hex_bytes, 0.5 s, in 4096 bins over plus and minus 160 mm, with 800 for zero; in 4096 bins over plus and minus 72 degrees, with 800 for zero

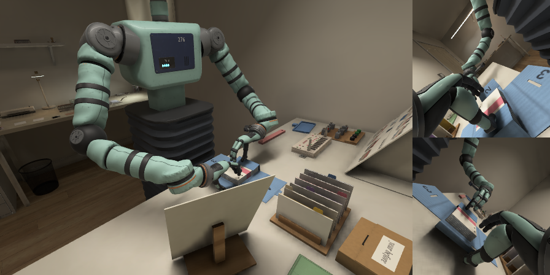R 53 386 513, 41 86 29, 70 -51 50, 61, tips 13 2 105, 18 76 106, 3 76 106. L 95 370 614, -35 87 -35, 62 50 61, 51, tips 13 -7 101, 17 -70 105, 3 -71 105. Base. Camera 422, -2 41 91, 100 6 0

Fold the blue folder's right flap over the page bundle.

7F2A0680488B82F7B33DF8027FA7F38008008008008008008058008098008008003A2800800800800800800800800800800800800
